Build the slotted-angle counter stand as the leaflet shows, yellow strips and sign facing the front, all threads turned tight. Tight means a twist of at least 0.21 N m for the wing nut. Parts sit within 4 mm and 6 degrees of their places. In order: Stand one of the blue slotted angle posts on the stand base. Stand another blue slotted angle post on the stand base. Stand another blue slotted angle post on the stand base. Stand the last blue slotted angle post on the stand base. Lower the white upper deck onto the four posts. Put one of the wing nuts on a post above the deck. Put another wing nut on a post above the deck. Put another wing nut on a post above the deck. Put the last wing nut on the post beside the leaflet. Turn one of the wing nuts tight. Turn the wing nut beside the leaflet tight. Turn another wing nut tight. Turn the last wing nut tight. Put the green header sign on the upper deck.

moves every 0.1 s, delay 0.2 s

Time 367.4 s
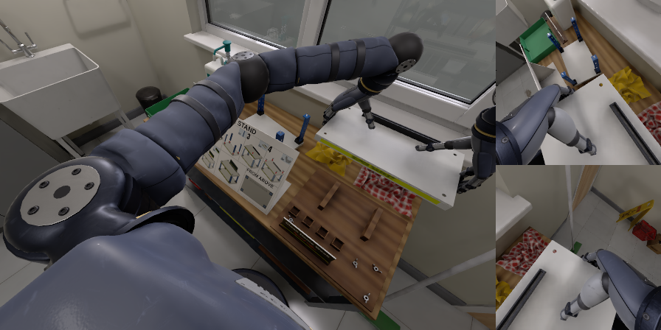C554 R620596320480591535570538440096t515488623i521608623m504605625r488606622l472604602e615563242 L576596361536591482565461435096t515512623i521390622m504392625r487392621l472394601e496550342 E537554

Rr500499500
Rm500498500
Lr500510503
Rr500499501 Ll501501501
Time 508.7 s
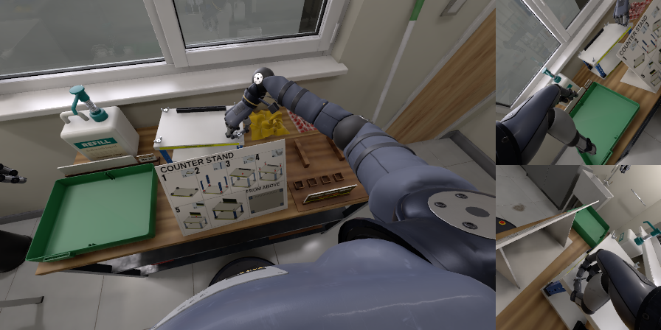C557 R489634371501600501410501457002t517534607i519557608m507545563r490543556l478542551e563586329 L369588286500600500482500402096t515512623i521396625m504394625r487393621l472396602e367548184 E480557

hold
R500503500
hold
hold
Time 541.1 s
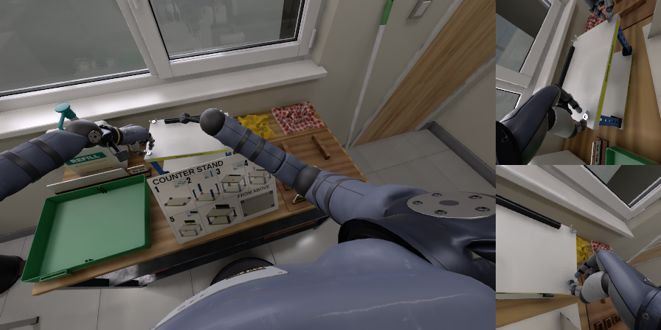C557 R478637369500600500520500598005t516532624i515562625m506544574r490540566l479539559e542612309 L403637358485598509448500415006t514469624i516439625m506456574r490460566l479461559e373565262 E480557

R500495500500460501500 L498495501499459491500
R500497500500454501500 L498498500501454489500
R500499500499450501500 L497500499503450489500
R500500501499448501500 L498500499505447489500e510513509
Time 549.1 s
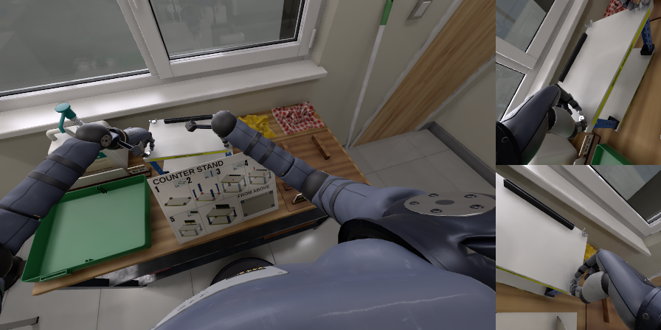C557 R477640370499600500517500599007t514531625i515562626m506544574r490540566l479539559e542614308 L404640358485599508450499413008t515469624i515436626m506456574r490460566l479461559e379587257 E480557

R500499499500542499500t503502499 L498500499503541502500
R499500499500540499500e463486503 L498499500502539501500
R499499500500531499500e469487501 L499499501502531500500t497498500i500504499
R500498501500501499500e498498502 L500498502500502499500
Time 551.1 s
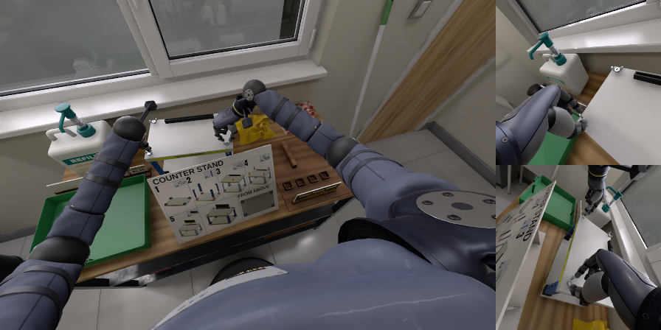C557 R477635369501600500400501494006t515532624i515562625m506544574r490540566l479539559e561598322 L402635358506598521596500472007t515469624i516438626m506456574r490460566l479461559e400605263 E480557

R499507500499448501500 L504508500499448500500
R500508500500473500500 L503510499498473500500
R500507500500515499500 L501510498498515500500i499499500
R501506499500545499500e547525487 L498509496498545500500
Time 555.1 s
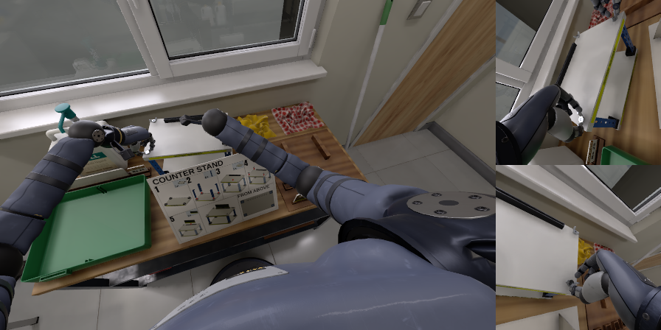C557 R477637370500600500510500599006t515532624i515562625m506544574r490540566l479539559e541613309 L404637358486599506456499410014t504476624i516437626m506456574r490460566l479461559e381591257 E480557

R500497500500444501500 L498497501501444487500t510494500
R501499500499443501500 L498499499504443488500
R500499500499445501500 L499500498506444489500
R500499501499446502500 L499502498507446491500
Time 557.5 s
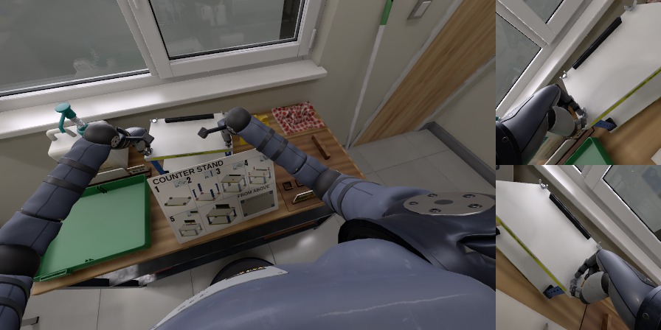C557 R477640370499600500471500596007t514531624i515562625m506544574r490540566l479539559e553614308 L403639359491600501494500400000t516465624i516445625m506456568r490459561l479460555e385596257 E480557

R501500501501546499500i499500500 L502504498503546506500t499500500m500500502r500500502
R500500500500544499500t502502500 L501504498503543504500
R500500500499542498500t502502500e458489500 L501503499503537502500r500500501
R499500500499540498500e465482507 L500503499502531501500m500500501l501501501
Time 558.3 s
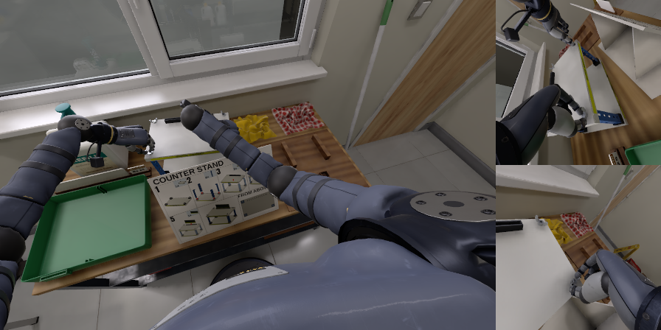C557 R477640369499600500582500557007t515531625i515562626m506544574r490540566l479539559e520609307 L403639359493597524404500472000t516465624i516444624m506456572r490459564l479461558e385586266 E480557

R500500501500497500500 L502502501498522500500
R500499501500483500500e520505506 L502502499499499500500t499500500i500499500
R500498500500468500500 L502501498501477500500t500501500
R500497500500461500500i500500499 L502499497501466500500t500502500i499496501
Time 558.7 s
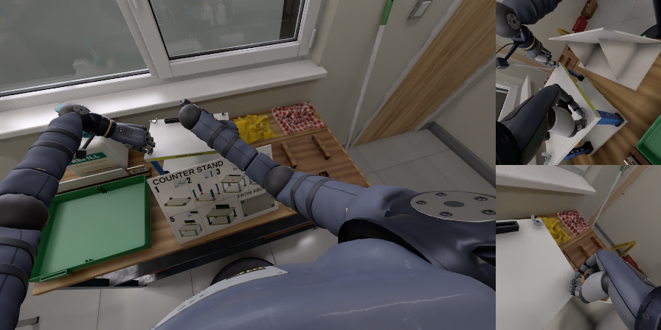C557 R477640369500600500580500560006t515531625i515562626m506544574r490540566l479539559e520609307 L403639359500597523400499502000t516466624i516445624m506456572r490459565l479461558e391582276 E480557

R499495500500456500500t500502499e544506505 L502496498500461499500
R500494500500453500500t499500499i500501500e548502507 L503494501499457498500
R501494500499451501500t498499500i500501501e546502504 L503493502498455497500i500499500
R501494500499451501500 L502493502497455496500t500501500i500498500m500500501
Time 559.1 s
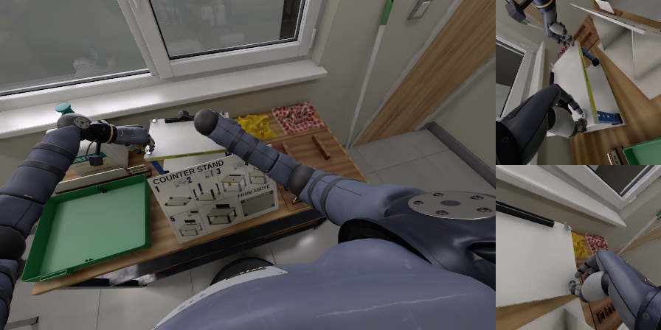C557 R477638370501600501532499595004t517533624i515562625m506544574r490540566l479539559e536612309 L403638358488597520412499453004t516468624i516442625m507456573r490459565l479461558e383587263 E480557

R500494500500450501500t499499500 L501494502497455494500i500497500r500500501l500500501e500506493
R499497500500448501500 L499496502497453492500t499501500m500500501
R499499500500447501500 L498499502497452491500i499498501
R500500500500447501500 L498500501499451489500
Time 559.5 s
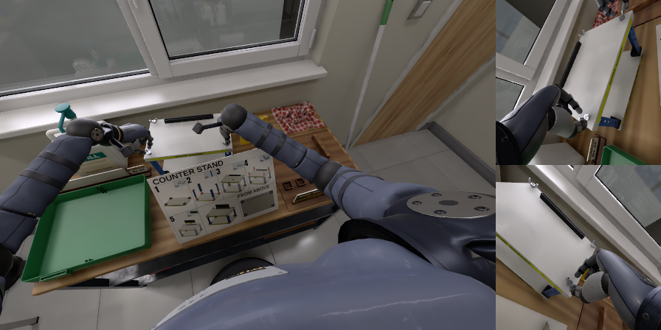C557 R477636370501600500460500592006t515532624i516563626m506544574r490540566l479539559e554611312 L403635358486599506460500408006t516468624i516440625m507456573r490459565l479461559e380589257 E480557

R500499501499447501500 L498500500501451489500
R500499501499447501500 L498501499503451489500
R499499499499446501500e492473523 L498501499504451490500m500500501
R499499499499446501500e480472524 L498502498506450491500i500499500
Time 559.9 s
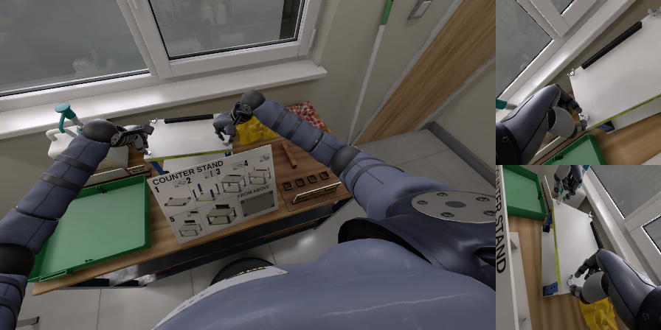C557 R477636369501600500407501537006t515532624i516563626m506544574r490540566l479539559e564602318 L403635358501600501530500405007t515469624i515438626m507456574r490459566l479461559e384594257 E480557

R500499501499445501500 L499501497507450493500
R500502501499445501500 L500501497507450495500
R499506500499445501500 L501501497506450497500e534508524
R499506499500456501500 L502502498504449498500
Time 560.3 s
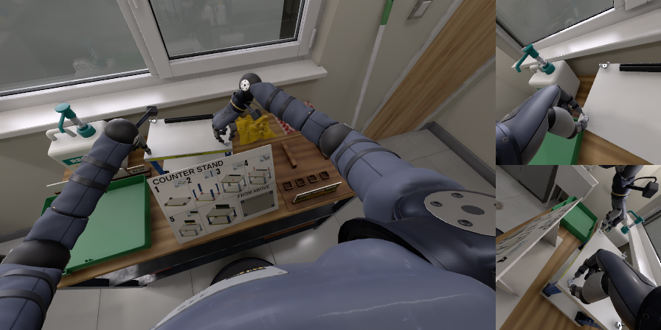C557 R477636369501600500409501459006t515532624i515563626m506544574r490540566l479539559e556591327 L402635358509598515586500449007t515469624i515438626m507456575r490459566l479461559e393602261 E480557

R500503499500477500500 L503501499502448500500
L504503499500449500500
L505505500499453500500
R501500500500502500500t500502500i500498499 L505508500497459499500t500498500i500502500e533471537
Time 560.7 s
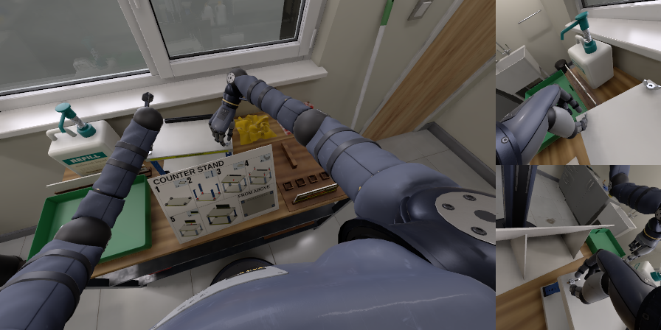C557 R477638369500600500440500420006t515532624i515563626m506544574r490540566l479539559e538583331 L403636358496597524598499521007t515469624i515437626m507456575r490459566l479461559e410604272 E480557

R499503500500520500500t500503500i500495499m500500499r500500499 L502509499498486500500t501495499i501505499m500500499e508487514
R498507500500542499500t500501500i500498500m500499500r499500500 L498508498500518501500t500498500i500502500
R500505499500554499500t500501499i500497499m500500499 L498506496501534501500
R501501499500555501500t500500501i500501500m500500501e553522483 L500501497501537500500
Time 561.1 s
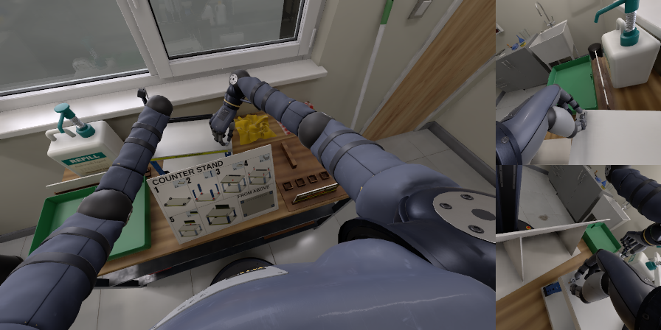C557 R477639369500600500426500433003t515533624i516560625m506544574r490540566l479539559e541585330 L403639357487597519584500555003t515466624i516440625m507456574r490459566l479461559e422596284 E480557

R501500500500553501500t501501500e543520481 L499501498500536500500m500500501
R500500501500551501500t501503500i500497500m499500500 L498501499498535500500
R499501501501550501500t502507498i501491498m500500497r500501498l500500498 L497501499497534500500
R499500500501550500500t502508497i501491497r501500497l501500497 L497500500497533500500e471497479
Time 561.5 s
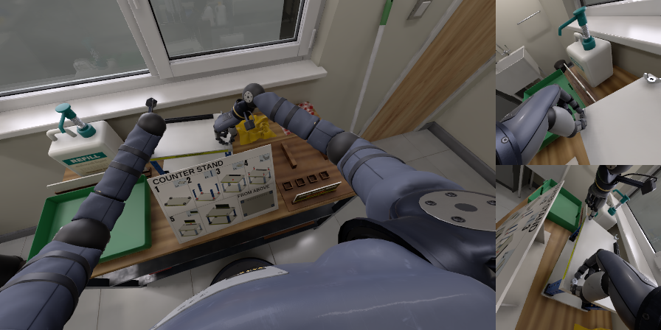C557 R477640370501600499400501506004t514533624i516561625m506544575r490540566l479539559e561595324 L402640357498597523600501504004t515467625i515440626m507456574r490459566l479461559e409604271 E480557

R500500500500550500500t502506498i501493498m500500497 L497500500496532500500
R500500500500547501500t501504499i500496499m500500497r500500497l501501497 L497500501497526501500
R499500501500543500500m500500497r500500497 L498500501498517501500t497498499
R499500500500541499500m500500497 L499500500499508500500i500501499
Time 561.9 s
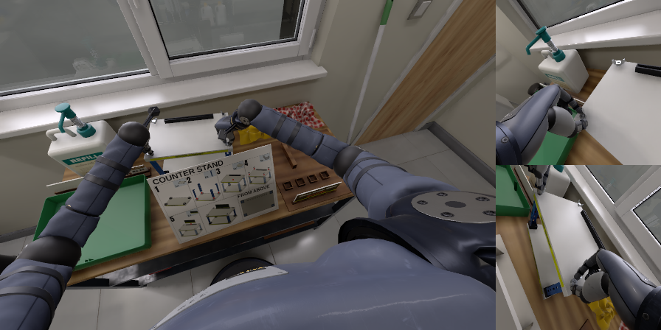C557 R477640370500600500429500570002t514534624i516558625m506544571r491540563l479539557e566602318 L402639357508598516591500458005t517468625i515439626m507456575r490459566l479461559e397604263 E480557

R499500500500541499500t502504499i500498499r500501498l500500499 Lt496498499
R499500501500540499500t502503500r500501500
R499500501500540499500i500499500m500500501l500500501
R499500501500541499500m500500502r500500502l500500502 Lt498497499i500502499m500500499
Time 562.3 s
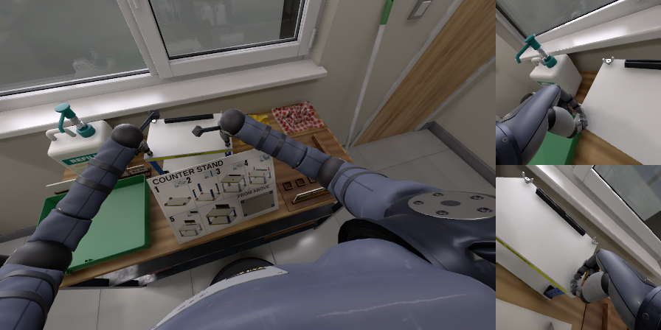C557 R477640370499600500482500598003t512532624i516558625m506544568r490540561l479540555e556609313 L402640357509599514585500448005t516467624i515439625m507456575r490459566l479461559e394603260 E480557

R499500500500540499500t504504499 Lt499492498i501507498m500500498r500500499l500500499
R498500500500529499500i500501500m500500502r500500502l500500502 Lt500487496i502511496m500500497r500500497l501500497
R498500500500516499500m500500502 Lt500484495i502515495m500500497
R499500501500507499500t506503500r500500501 Li502512496m500500497r500500497
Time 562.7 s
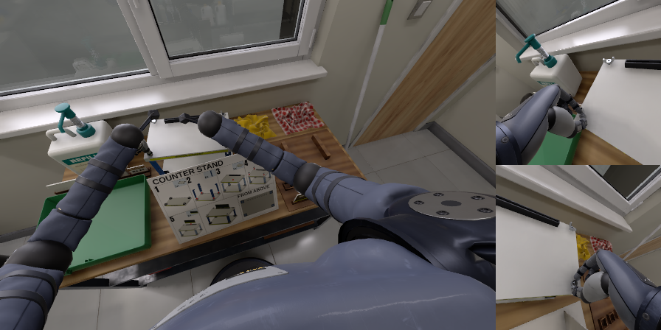C557 R477640370499600500538500593004t510531624i516558625m506544570r490541562l479540556e540611311 L402640357509599514586500448003t516466624i516440625m507456574r490459565l479461559e394603260 E480557

Rr500500501 Lt499488496i501509497m500500497r500500497l501500497
Ri499501500m500500501l500499501 Lt499493498i501505499m500500497
Lt498496499i501504499m500500497r499500497
Lt498502500i500500501m500500497r499500497l500500498
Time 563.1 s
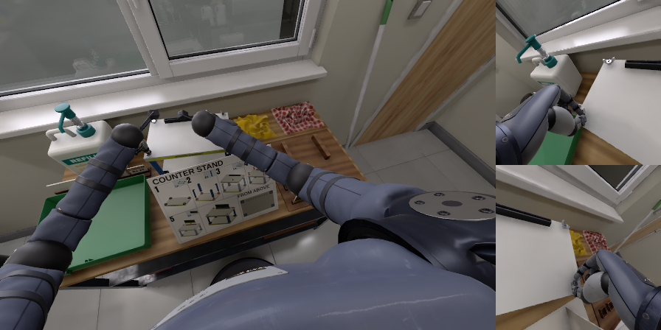C557 R477640370500600501546499589005t509531624i516558625m506544572r490541564l479540557e535611310 L402639357509599515586500448000t518458622i517446623m507456570r491460561l480461555e394603260 E480557

R498500501499500500500e504492510 Lt497503501i499498501m500500497l500499499
Re511483520 Lt497505501i499497501r500499499
Rr500500501e513477525 Li499496500m499500500r500499501l500499501
Re512475525 Li499496501m500500502r500499502l500500502
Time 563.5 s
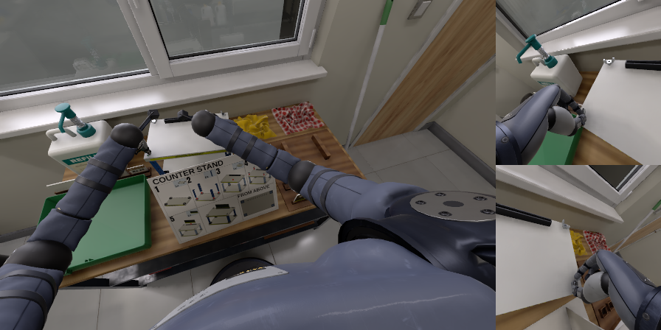C557 R476640370499600501546499589005t509531624i516559625m506544572r490541564l478539558e537608314 L402639357509599515586500448000t518460623i516446624m507456566r490460558l479460553e394603261 E480557

Re510474524 Lt497504501m500501503r500500503l500500502
Re508472522 Lt497505501m500501503r500500503l500500502
Re506470521 Li500498501m500500503l500500502
R499500501e504469520 Lt497503501i500499500m500500503r500500502
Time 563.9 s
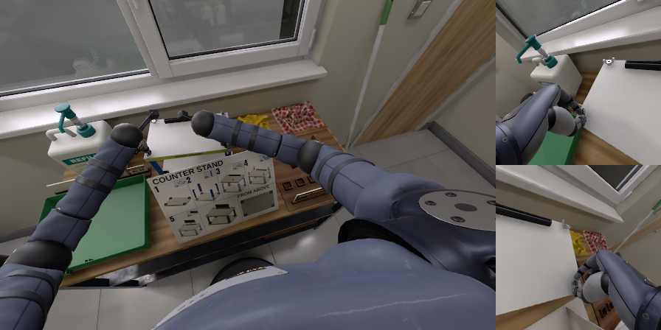C557 R476640370500600501546499589005t509531624i516559625m506544572r491541565l478539558e541600322 L402639357509599515586500448000t518460623i516443625m507456568r490459561l479460555e394603261 E480557

Re502469519 Ll501500502
Re500466518 Lr500500502
Re498466516 Lm500500501
Re497467513
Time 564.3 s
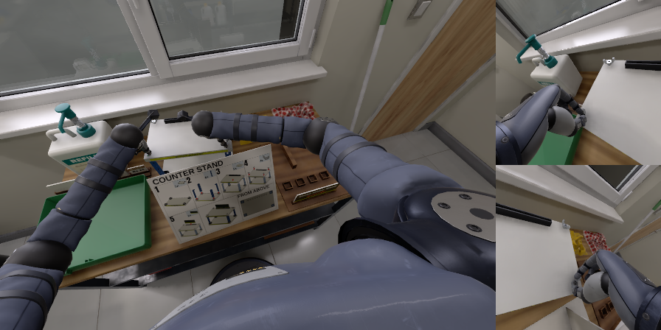C557 R476640370499600501546499589005t509532624i516559625m506544572r491541565l478539558e544588330 L402639357509599515586500448000t518461623i516442625m507457571r490459563l479460557e394603261 E480557

Re492465512
Re491465510
Re490465508
Re488465506 L499502499499501500500t497505501i500499500l500501501
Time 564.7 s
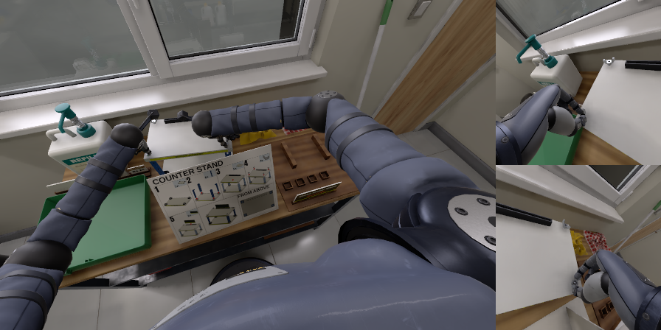C557 R476640370499600501546500589004t509532624i516559625m506544573r491541565l478539558e542570337 L402639357509599515586500448000t518461623i516442625m507457572r490459564l479460558e394603261 E480557

R500500501499511499500e481477502 L500502501498509501500
R501500501499525499500 L500502502497520502500m500500501
R500499501500534499500 L499502502496527503500t497502501i500501500
R500500502500536499500e472510493 L499501501495529504500t497497500i500506499m500500498r500500498l500499498
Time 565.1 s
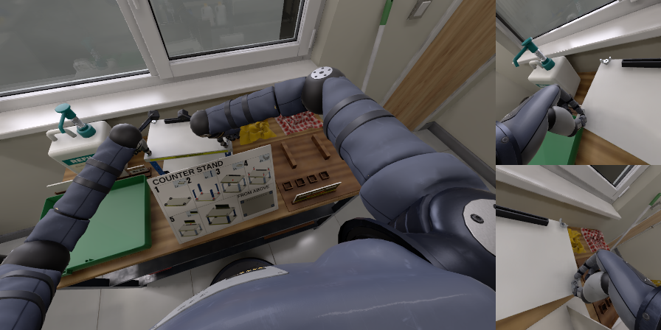C557 R477640370499600500560500580004t509532624i516559625m506544573r491541565l478539558e535562338 L402639358509599511578500437000t518462623i516441625m507457572r490459565l479461559e392601260 E480557

R500500502499536500500 L499501501496529505500t497496499i501507498m500500497r500500497l501500497
R501499502499536500500 L498502501497529506500t497498500i501506499e485487495
R501500502499537500500 L498502500498521504500t496500500i500503499m500500497r500500497l500500498
R500500502500537499500 L498502500499510502500i500502500r500499498
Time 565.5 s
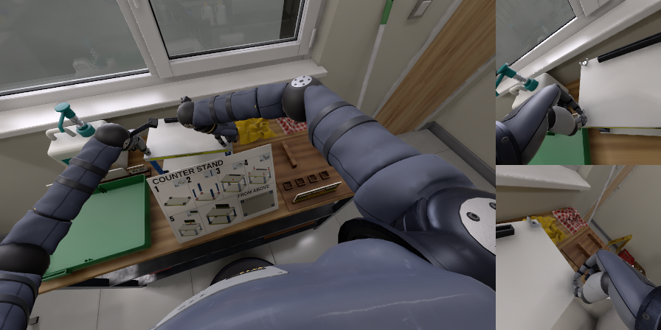C557 R477639370499600501589500546005t506532624i516559625m506544573r491541565l478539558e528565336 L402639358505600503550500413000t519461623i516443625m507456571r490459562l479461557e387598258 E480557

R501500502499537499500 Lt496501500i500501500r500500499l500499499
R501500502499536500500 Li500501500m500500501r500500501l500499500
R501500502499527500500 Lt495502501i500501500r500500502l500500501
Lm499500502l500500502
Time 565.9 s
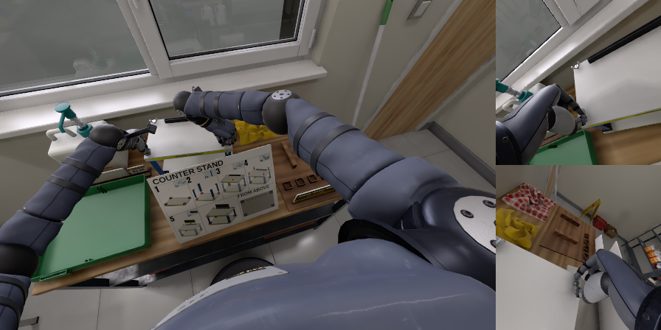C557 R477640370500600501599500489004t502532623i516559625m506544573r491541565l478539558e514571330 L402639358503600501537500407000t520461623i516443625m507456568r490459561l479460555e385595258 E480557

R500499501500504500500 L498502499i500500499m499500502r500500502
Lt495503501
Lm500500502r500501502l501500501
hold
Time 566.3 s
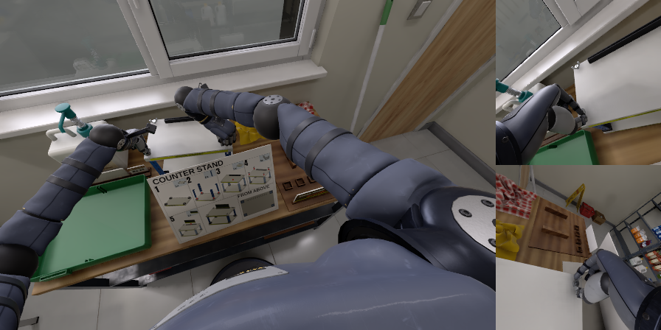C557 R477640370500600501598500480004t501532623i517559625m506544573r491541565l478539558e512571328 L402639358503600501537500407000t520461624i516442625m506456571r490459563l478460557e385595258 E480557

L499502501499510503500
L502502502498524506500
L502502501498533508500l500501501
L501502501499536508500t496503500
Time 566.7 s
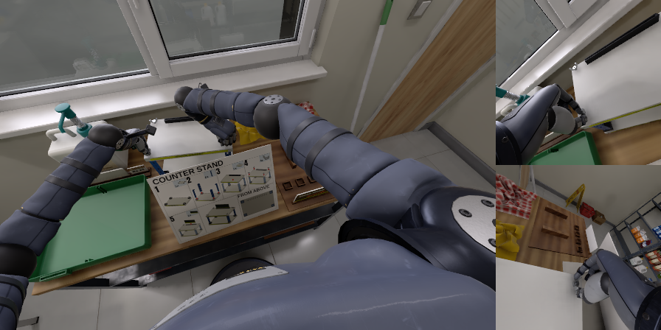C557 R477640370500600501598500480004t501532623i517559625m506544573r491541565l478539558e512571328 L402639358500600500527500404000t519461624i516442625m506456572r490460564l479460558e384595258 E480557

L501502501500536508500m500500501
L501502500501536508500
L500502500503536507500i500500501
L500501500503536505500t495504501i500500501
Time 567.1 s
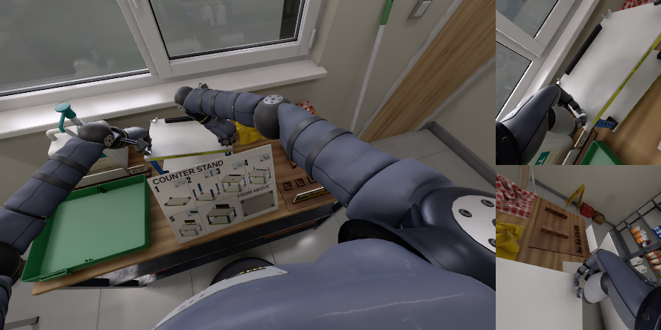C557 R478640370500600501598500480004t501532623i517559625m506544573r491541565l478539558e512571328 L402639359488599502476499403000t519462624i516441625m506456573r490460564l479461558e381590258 E480557

L501502500503536504500
L501502500503536503500
L502502500502526502500
L502503500501513501500
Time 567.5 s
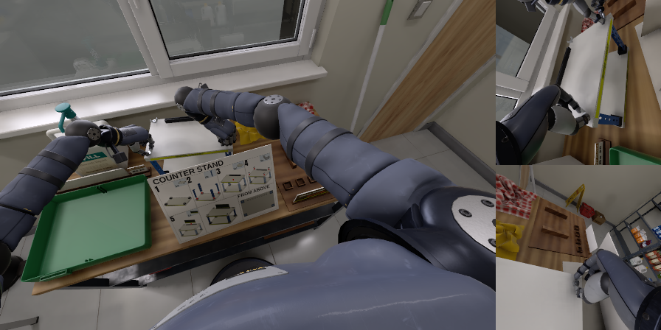C557 R478640370501600501598500480004t501532623i516559625m506544573r491541565l478539558e512571328 L402639359485598514432500427000t528462623i515437627m506456573r490460564l479461558e380587258 E480557

L498502500t489500500i501508498
R500500502
hold
L495501502501511501500t493500500
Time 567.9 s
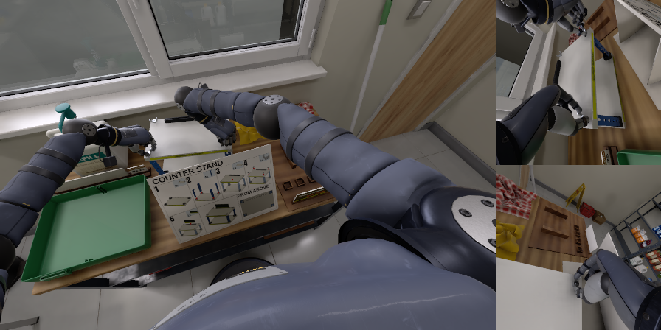C556 R477640371500600501598500480004t501532623i517558625m506544573r491541565l478539558e511571329 L403639359487597518420500440003t522464624i515437627m506456573r490460564l479461558e380587260 E480557

L496501502501527501500
L496501503501537501500t493503500i500501499
R499500502 L497501505501540500500t492505501i500498500m500500501r500500502l500500501
L497501506500534500500t489508502
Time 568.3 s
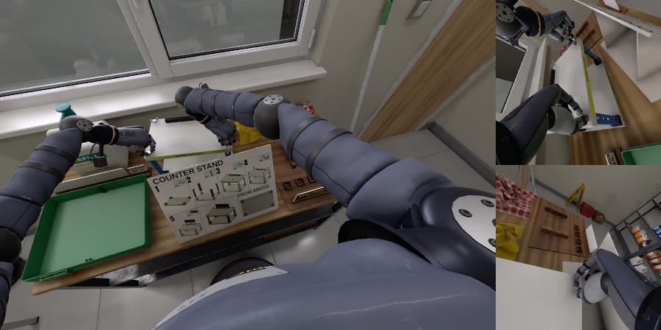C556 R478640371500600501598500479004t501532623i517558625m506544573r491541565l478539558e512571329 L403639358492597522405499469000t525460623i516442625m506456573r490460564l479461558e384586266 E480557

L498501506499525500500t487511503
Lt485512502
L499501504500504500500t484513502
Lt483513501
